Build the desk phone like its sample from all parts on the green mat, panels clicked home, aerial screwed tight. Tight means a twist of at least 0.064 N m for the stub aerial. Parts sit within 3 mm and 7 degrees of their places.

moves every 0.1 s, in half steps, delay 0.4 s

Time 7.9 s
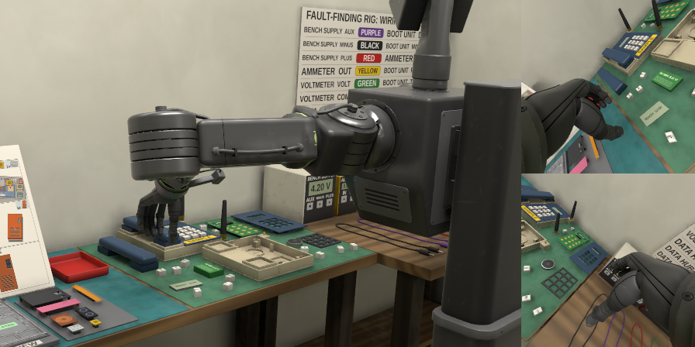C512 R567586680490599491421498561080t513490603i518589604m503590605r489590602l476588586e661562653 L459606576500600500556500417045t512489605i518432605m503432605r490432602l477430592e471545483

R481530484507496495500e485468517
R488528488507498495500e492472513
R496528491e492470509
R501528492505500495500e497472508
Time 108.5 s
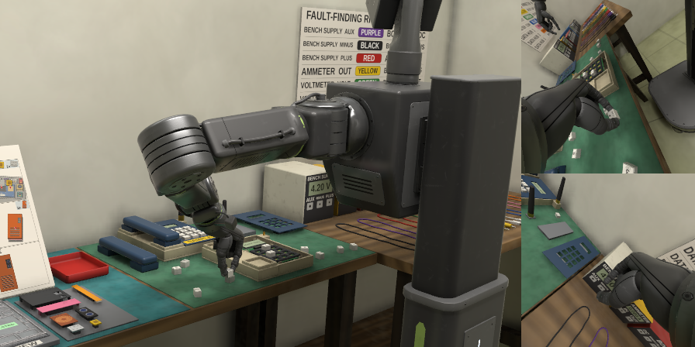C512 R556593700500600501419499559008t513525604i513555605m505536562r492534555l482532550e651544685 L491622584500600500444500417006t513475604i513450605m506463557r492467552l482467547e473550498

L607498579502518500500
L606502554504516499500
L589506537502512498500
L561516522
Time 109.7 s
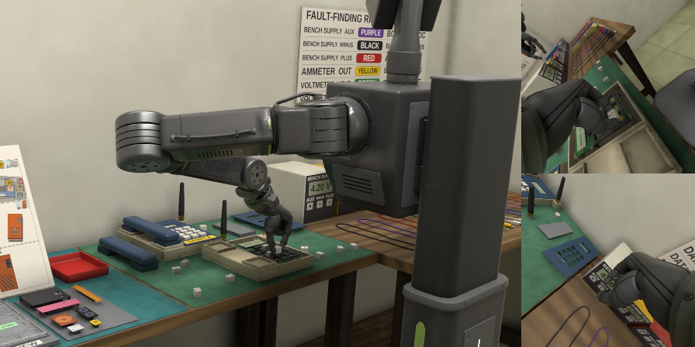C512 R556593700500600501419499559008t513525604i513555605m505536562r492534555l482532550e651544685 L517622615500600500429500430007t513475604i513450605m506462556r492466550l482466545e453555547

hold
hold
hold
L500502498
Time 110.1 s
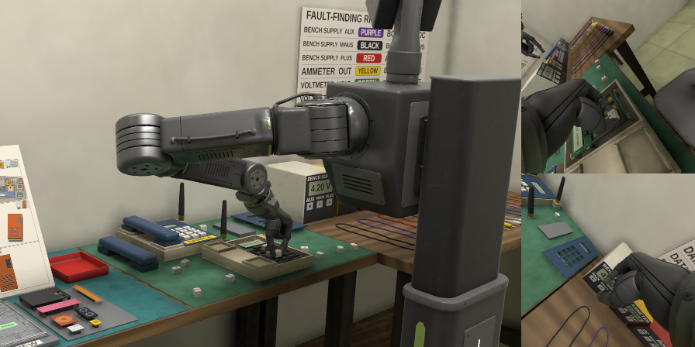C512 R556593700500600501419499559008t513525604i513555605m505536562r492534555l482532550e651544685 L517623615500600500429500430007t513475604i513450605m506462556r492466550l482466545e453556547

L500506498
L502508498t500495499i500504499
L502508498t500498500i500501500
Lt500501500i500499500
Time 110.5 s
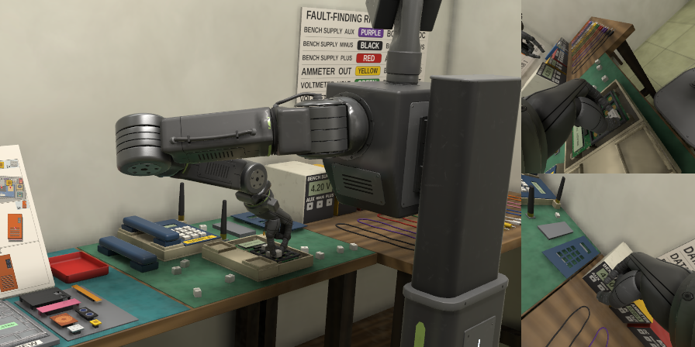C512 R556593700500600501419499559008t513525604i513555605m505536562r492534555l482532550e651544685 L517623615500600500429500430007t514475605i513450605m506462556r492465549l482466545e453556547

Lt500501500i500499500
Lt500502500i500498500
Lt500502500i500498500
Lt501503500i500497500
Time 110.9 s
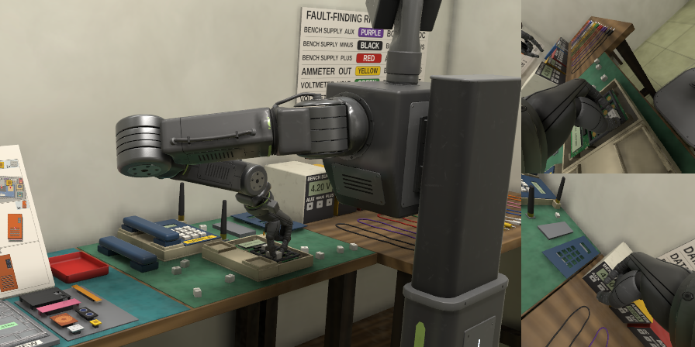C512 R556593700500600501419499559008t513525604i513555605m505536562r492534555l482532550e651544685 L517624615500600500429500430007t514476605i513449606m506462556r492465549l482466545e453557547

Lt500501500i500496500m500500502r500500502l500500501
Lm500501503r500502503
Lt499499500m500501503l500500501
L499496496m500501503r500501503l500500501
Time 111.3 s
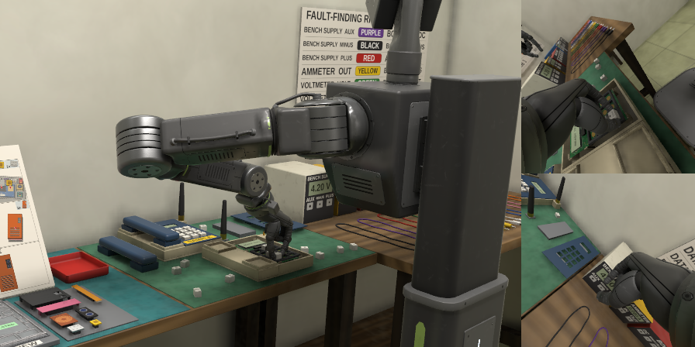C512 R556593700500600501419499559008t513525604i513555605m505536562r492534555l482532550e651544685 L517625615500600500429500430010t514478605i513447606m506462556r492465549l482466545e453557547

L494482491502502500500i499500500m500501503l500500501
L485468481502506500500m500500502l500500501
L461470458500514500500m500500502r500500502l500500501
L435482433500522500500t499501500i500499500l500500501
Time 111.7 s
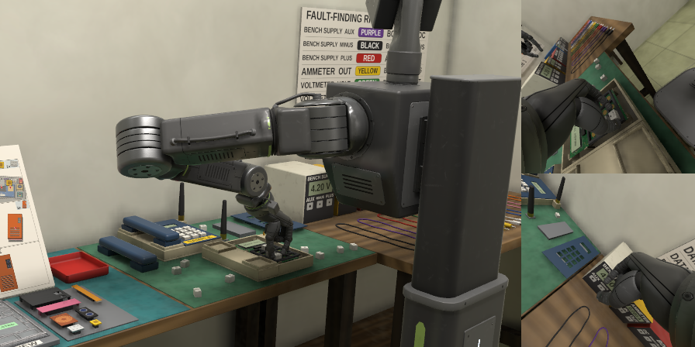C512 R556593700500600501419499559008t513525604i513555605m505536562r492534555l482532550e651544685 L517625615500600500429500430013t514479605i513444606m506463559r492466552l482466546e453557547

L412492413500530500500t499506500i500494500l501501503
L402496403500534500500
L399498398498536500500t500504499l500500501
L399498396498538500500
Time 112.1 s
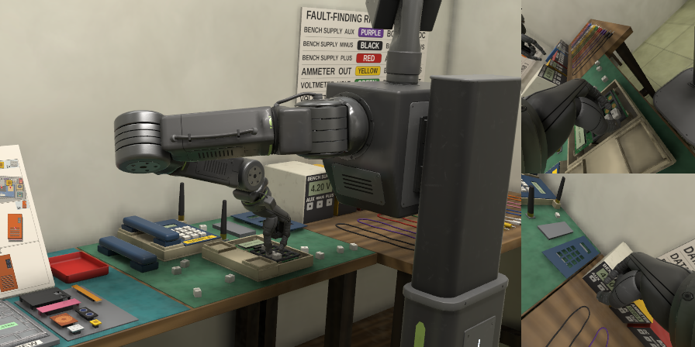C512 R556593700500600501419499559008t513525604i513555605m505536562r492534555l482532550e651544685 L514621613500600500427500432012t513478605i512443606m506464561r492466554l482466547e453553542

L397498396498538500500
L399500396498538500500l500500501
L408502404498534500500
L420508416498530500500
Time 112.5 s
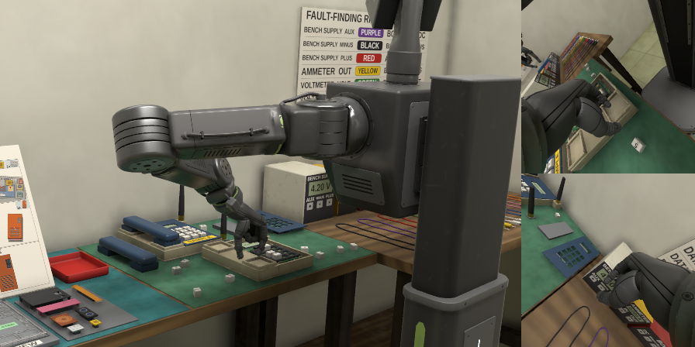C512 R556593700500600501419499559008t513525604i513555605m505536562r492534555l482532550e651544685 L499620598499600501416500446020t512484605i512438606m506464562r492467555l482467550e458549521

L444520441498520500500
L466532463
L485528483498506502500
L495518493
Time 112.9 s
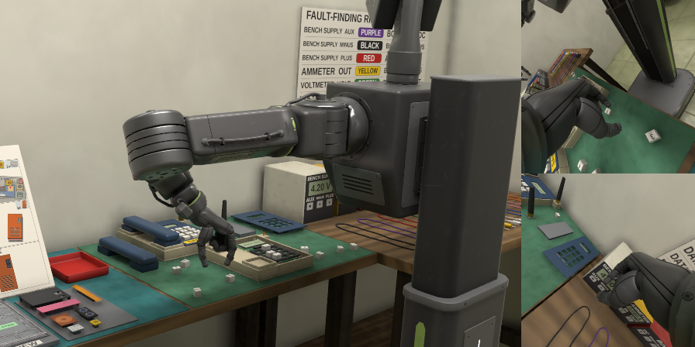C512 R556593700500600501419499559008t513525604i513555605m505536562r492534555l482532550e651544685 L483620581500600501407500464021t512484604i512437606m506464562r492467555l482467550e466549507

hold
hold
hold
hold
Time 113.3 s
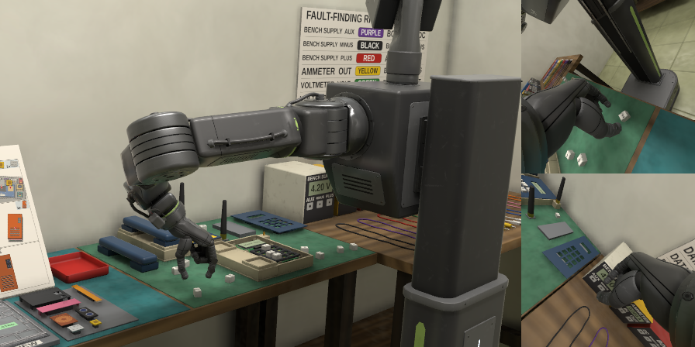C512 R556593700500600501419499559008t513525604i513555605m505536562r492534555l482532550e651544685 L476624573500600501404500473021t512484604i512437606m506464562r492467555l482467550e468549505

hold
L505510495500492500500t500496501i500507500
L510522490500488498500
L510530490500488498500t500495500
L507530493i500505499
L503520496t500493498i501508498m500500498r500500498l500500498
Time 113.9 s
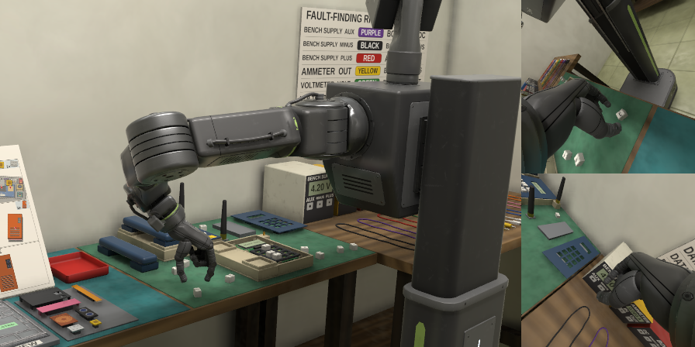C512 R556593700500600501419499559008t513525604i513555605m505536562r492534555l482532550e651544685 L475625573500600500404500473021t512484604i512437606m506464562r492467555l482467550e467549505

L502510498t500495500i501506500m499499500r499500500l501500500
Lr500500501
Lt500498501i500502501r500500501l500500501
Lt500496500i500505500
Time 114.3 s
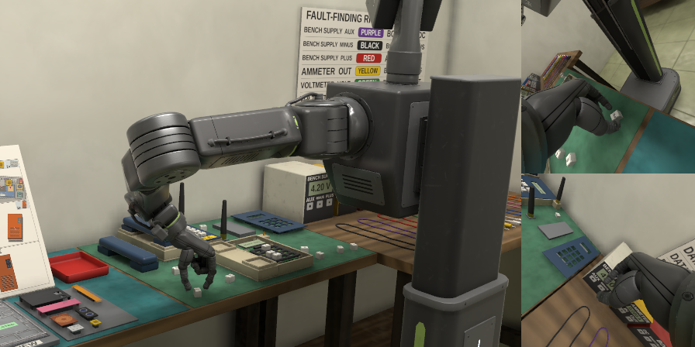C512 R556593700500600501419499559008t513525604i513555605m505536562r492534555l482532550e651544685 L477629572501600500405501468012t513479605i512445606m506464562r492467555l482467550e468550504

L500496500t500501500i500506500
L500478500t501496499i501504499
L504456503500502502500t501492498i501506497m501500498r500500498l500500498
L516432523500510502500m501500497
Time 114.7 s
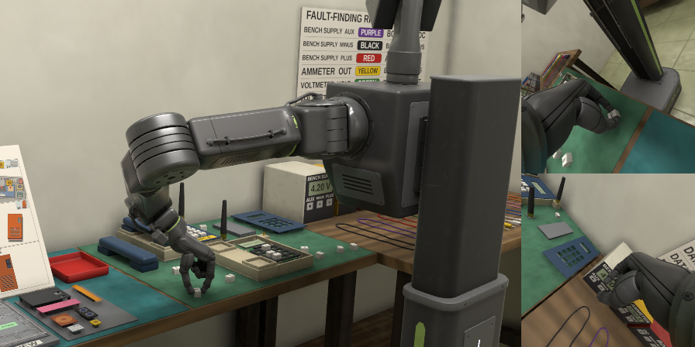C512 R556593700500600501419499559008t513525604i513555605m505536562r492534555l482532550e651544685 L477631572500600500405500468005t513474605i513450606m505463562r492467556l482467550e468550505

L534420549500522500500t500488498i501508497r500500497l501500498
L555438586500542500500t500490498m500500497l501500498e441488589
L573464613500558500500i501510498r500500498e419486650
L583488631500570500500m500500497r500500498l500500498
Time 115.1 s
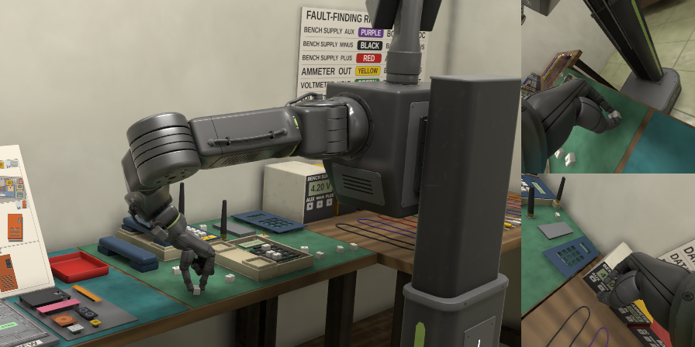C512 R556593700500600501419499559008t513525604i513555605m505536562r492534555l482532550e651544685 L477628572500600500405500468004t513475605i513453607m505463562r492467555l482467550e468550504

L587496636500574500500
L590498639500576498500
L592498639500576498500e492502739
L594500640502576498500e522488742
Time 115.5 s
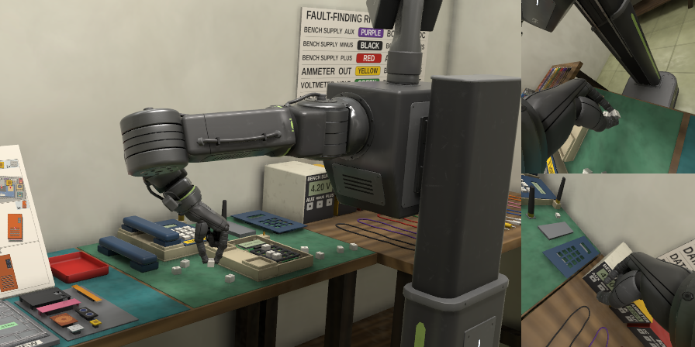C512 R556593700500600501419499559008t513525604i513555605m505536562r492534555l482532550e651544685 L484617584500600500401500487003t512472605i513451607m506463558r492467552l482467547e461548515

Re498498500 L593500637502572498500e554468736
L583502623502566498500r500499499l500499499e575460709
L570504605502556500500e579470665
L549512574504538501500e563496611
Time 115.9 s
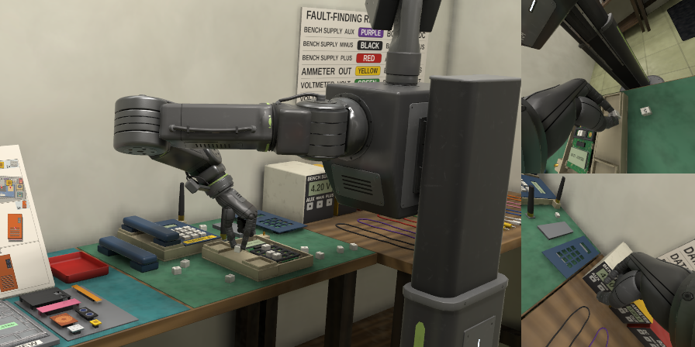C512 R556593700500600501419499559008t513525604i513555605m505536562r492534555l482532550e651544685 L497617606500600499404500529003t512472605i513452607m506463556r492467551l482467546e452548552

L530520544504522499500e541514565
L515528519e522522533
L505532505502504498500e509522516
L500524502e506516509
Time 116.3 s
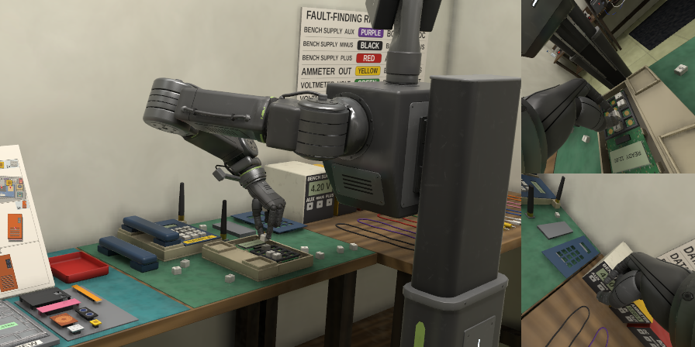C512 R556593700500600501419499559008t513525604i513555605m505536562r492534555l482532550e651544685 L511617628500600499423501563003t512472605i513452607m506463556r492466550l482466545e462543588

L500512500
hold
hold
hold
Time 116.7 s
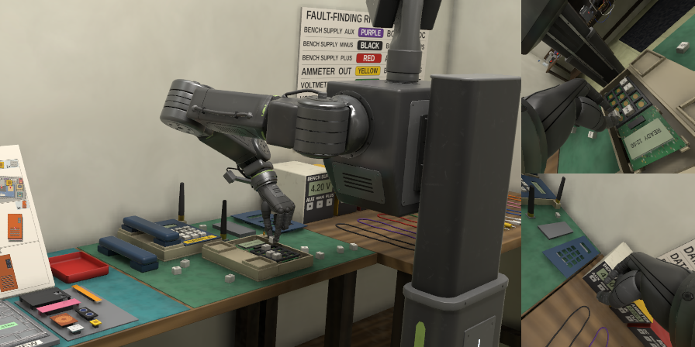C512 R556593700500600501419499559008t513525604i513555605m505536562r492534555l482532550e651544685 L515621634500600500429501571003t512472605i513452607m506463556r492466550l482466545e467545596

hold
hold
L501500496
L503504494500500502500
L503508494
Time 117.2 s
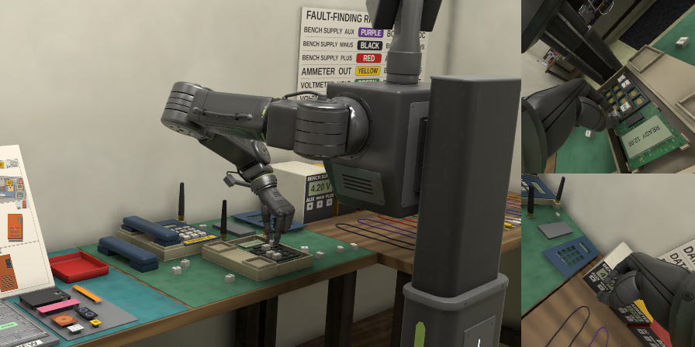C512 R556593700500600501419499559008t513525604i513555605m505536562r492534555l482532550e651544685 L515623634500600500429500571003t512472605i513452607m506463556r492466550l482466545e468546596

L501510494t501494498i501508497r500499500
L501508496t500498499i500503499
Lt500501500i500499500r500501500
Li500499500r500501500
Lt500501500i500498500
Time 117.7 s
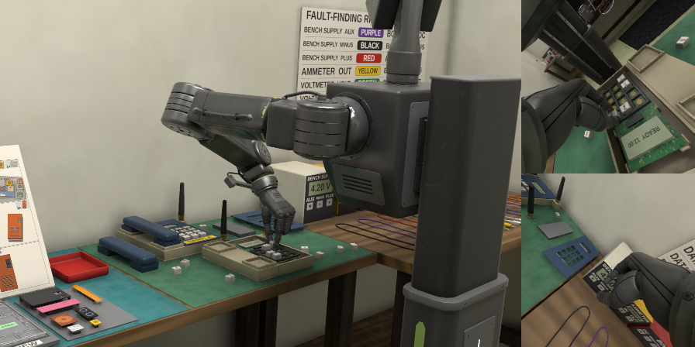C512 R556593700500600501419499559008t513525604i513555605m505536562r492534555l482532550e651544685 L515624634499600500429500571003t512473605i513452607m506463556r492466550l482466545e468546597

Lt500502500i500497500
Lt500505500i499493500m500500501r500500501l500500501
Li499492499m500500502r500500502
Lt500502499i499496499l500500502
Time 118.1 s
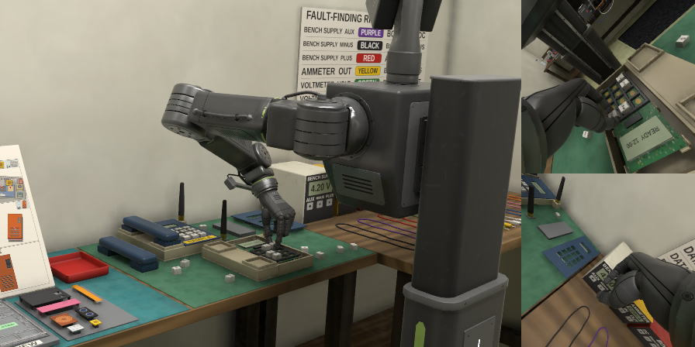C512 R556593700500600501419499559008t513525604i513555605m505536562r492534555l482532550e651544685 L515625634499600500429500571005t512474605i513450607m506463556r492466550l482466545e468547597

Lt500498499i500500499m500500502r500500502
L500496498
L502478498m500500502r500500502l500500501
L512460500i500501500l500500501
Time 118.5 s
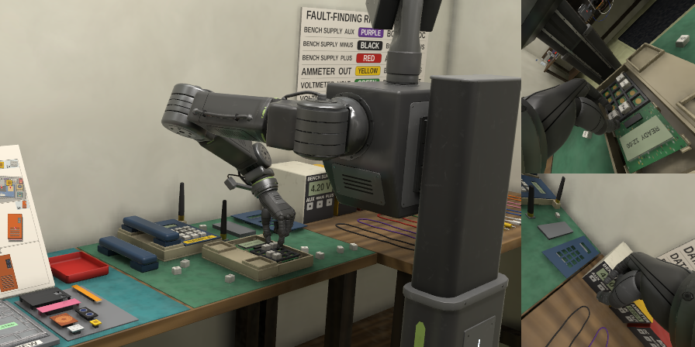C512 R556593700500600501419499559008t513525604i513555605m505536562r492534555l482532550e651544685 L515625634499600500429500571013t512479605i512444606m506463557r492466551l482466546e468547597

L544456504m499500502r500500503l501501503
L581466511500502500500t500503500i500497500e535482541
L615480517500504500500t500507500i500493500m500500502e554494561
L627494519500506500500i500493500e566502569
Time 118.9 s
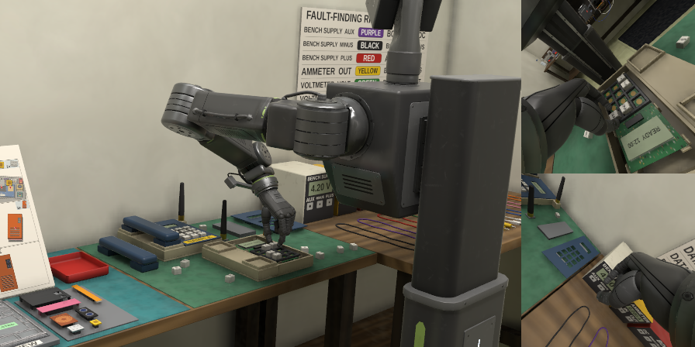C512 R556593700500600501419499559008t513525604i513555605m505536562r492534555l482532550e651544685 L516623634499600500429500571010t512477604i513444605m506463559r492466553l482466548e468546597

L613508515e562518560
L590524511502504498500e556526549
L554536506e535530529
L528542501e527530521
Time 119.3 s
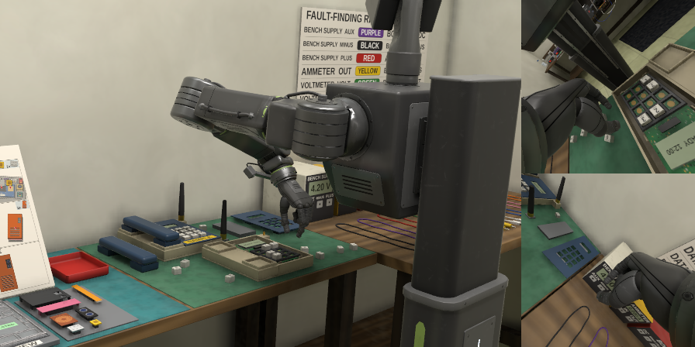C512 R556593700500600501419499559008t513525604i513555605m505536562r492534555l482532550e651544685 L529618636499600500430500572017t512481604i513440605m505463561r492466556l483467550e472543602

L511532498
L503518496
hold
L500500498500500500500
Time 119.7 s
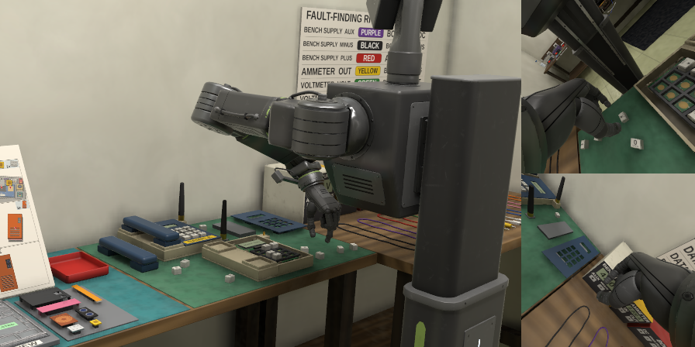C512 R556593700500600501419499559008t513525604i513555605m505536562r492534555l482532550e651544685 L543622639499600500432499573021t512483604i513437605m506463562r492466556l483467550e481546611

hold
hold
hold
L498512491t501499500i500503500
L496522487t501495499i501505499m500500499r500500499l500500499
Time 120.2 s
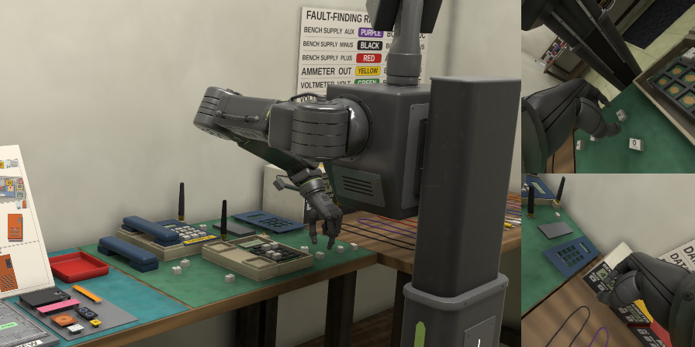C512 R556593700500600501419499559008t513525604i513555605m505536562r492534555l482532550e651545685 L543625639499600500432499573021t512483604i513437605m506463562r492466556l483467550e483549612

L496530487t500498500i500502500m500500501l500501500
L498530491t500498500i500502500m500500501
Lt500496500i500505499m500500498r500500498l500500499
Lt500497500i500504500m499500500r500500501l500499500
L500502498t500497500i500503500m500500501
